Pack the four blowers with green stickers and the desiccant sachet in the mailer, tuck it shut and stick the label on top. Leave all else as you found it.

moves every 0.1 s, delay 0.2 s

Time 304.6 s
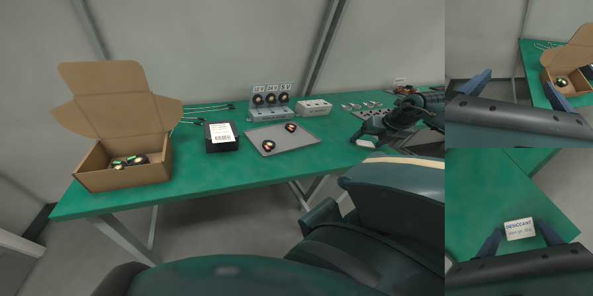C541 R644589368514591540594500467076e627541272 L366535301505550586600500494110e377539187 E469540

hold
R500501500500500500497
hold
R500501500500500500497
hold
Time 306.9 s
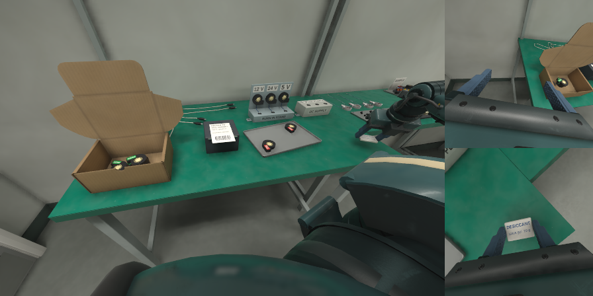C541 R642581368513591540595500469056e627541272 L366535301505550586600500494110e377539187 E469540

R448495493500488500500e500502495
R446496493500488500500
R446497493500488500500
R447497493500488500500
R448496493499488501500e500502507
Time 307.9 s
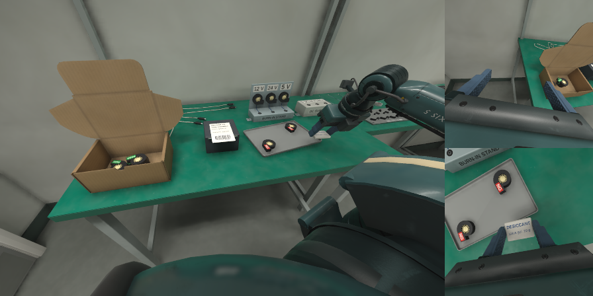C541 R587573361495591542599500511056e627540274 L366534301505550586600500494110e377539187 E469540

R448496493500488500500
R447495493500488500500
R447496493500488501500
R448496492500488501500
R448496492499489500500
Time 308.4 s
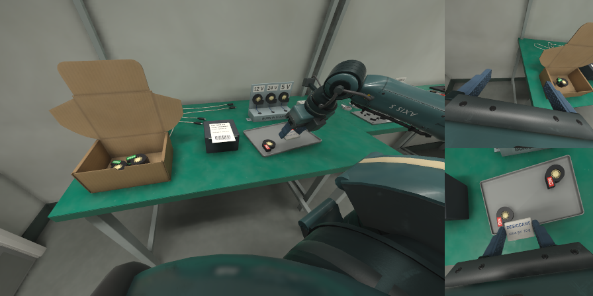C541 R558571357487591540594499533056e624538289 L366534301505550586600500494110e377539187 E469540

R448496493500489500500
R448496493500488500500
R448495492500488501500e470496539
R448496493500488501500
R448496493500488500500e463494536
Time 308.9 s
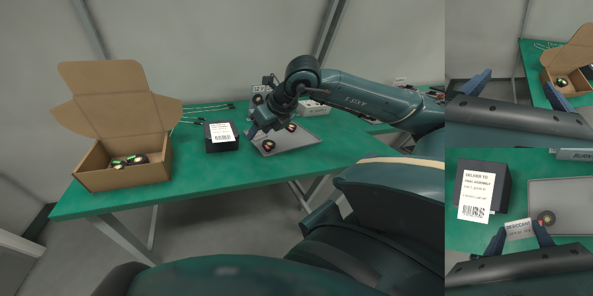C541 R529569353478591536585500553056e613537311 L366534301505550586600500494110e377539187 E469540

R447496492500488500500e461493534
R448495492500489500500
R449496492500489500500
R448496493500488501500
R448496492500488501500
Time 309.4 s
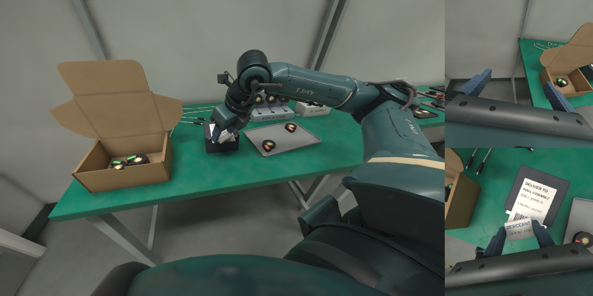C541 R500566348471591530571500570056e591534331 L366534301505550586600500494110e377539187 E469540

R448496492500488500500
R448497492500488500500e453493512
R448497491500488501500
R448496491501488501500
R449496491501488501500
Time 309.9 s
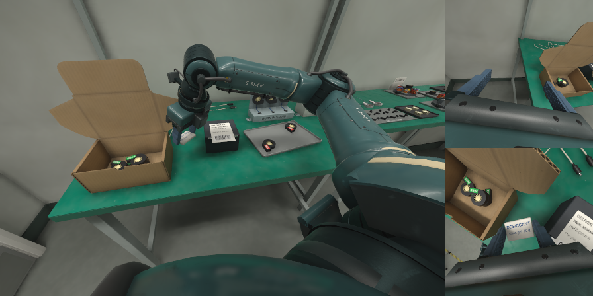C541 R471564344465591522553500585056e565531341 L366534301505550586600500494110e377539187 E469540

R448497491500488501500
R448497491500489500500
R449498491500489500500
R449497491500488501500
R452497491500489501500
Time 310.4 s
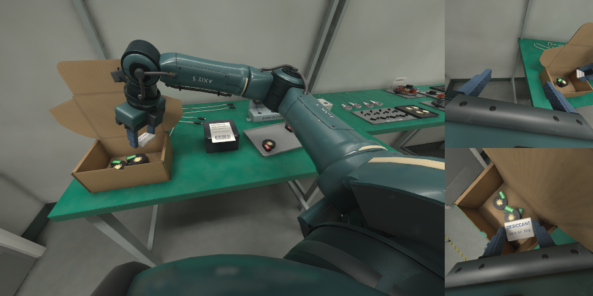C541 R442562338461591514533500594056e539530341 L366534301505550586600500494110e377539187 E469540

R458498492500491501500
R467498494501493501500
R478498497501495501500
R489499499
R497499500500499500500
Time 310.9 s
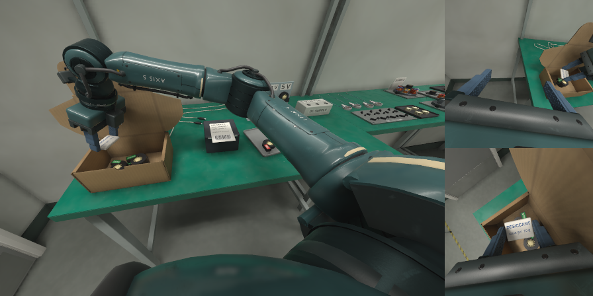C541 R420562334459591507516500599056e517529334 L366534301505550586600500494110e377539187 E469540

hold
hold
R501506500
R501514500
R500523500
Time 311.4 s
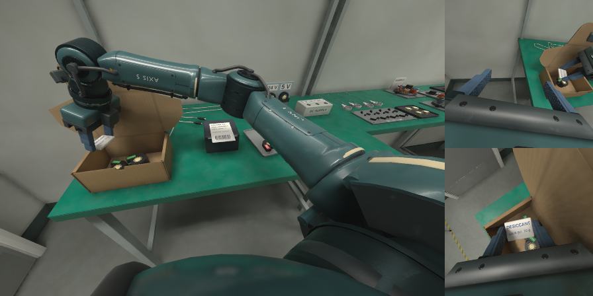C541 R418561334458591506515500599056e514529333 L366534301505550586600500494110e377539187 E469540

R500530500
R500532500
R500532500
R500525500
R501518500
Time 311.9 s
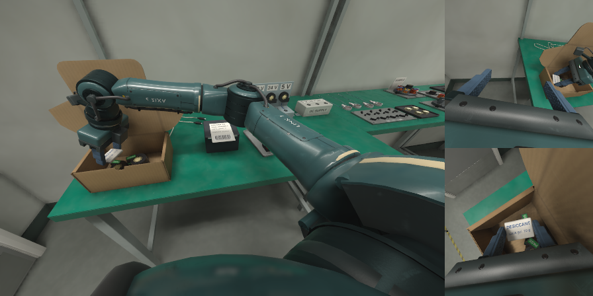C541 R418576334459591506515500599056e515536334 L366534301505550586600500494110e377539187 E469540

R501513500
R500509500500500500513
R500506500
hold
hold
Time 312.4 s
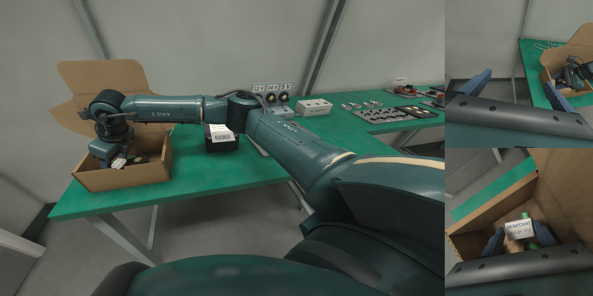C541 R419584334459591506515500599065e516540335 L366534301505550586600500494110e377539187 E469540

hold
R500492500
R500482500
R499470500
R500461500
R503454500
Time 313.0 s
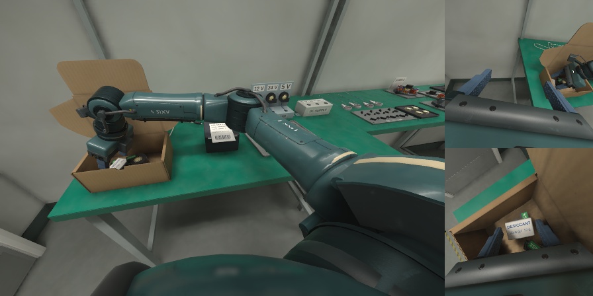C541 R419581334459591506515500599069e516539335 L366534301505550586600500494110e377539187 E469540

R508452500500498501497
R519456500499494502500
R532463500499491503497
R539468500499489503500
R541471500499488503497
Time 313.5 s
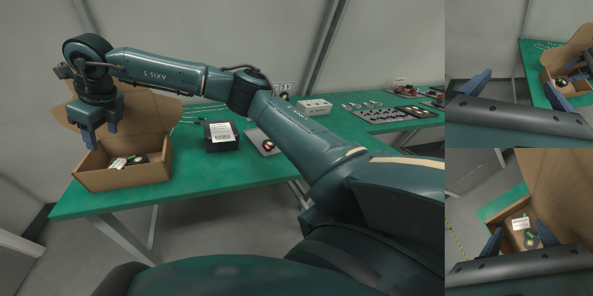C541 R423557334457590504511500599066e519528335 L366534301505550586600500494110e377539187 E469540

R542472502499488503500
R543472504499488504497
R542473509499487504500
R540475515499486503497
R537477521498487503500
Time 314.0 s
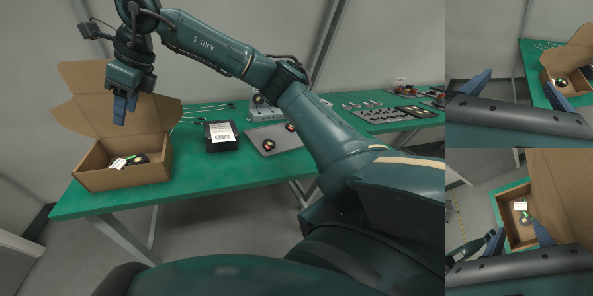C541 R445540335451587493489501599057e540526341 L366534301505550586600500494110e377539187 E469540

R536479527498487503497
R533483533499487503500
R530485537499488504497
R526487536499489504500
R523488533500490503497
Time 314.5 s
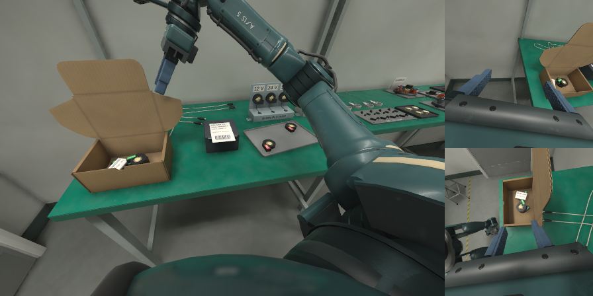C541 R466528347448583479464501593051e553526342 L366534301505550586600500494110e376539187 E469540

R517491525500492502500
R510495517500495501497
R505498509
R501499503500499500497
R500500500
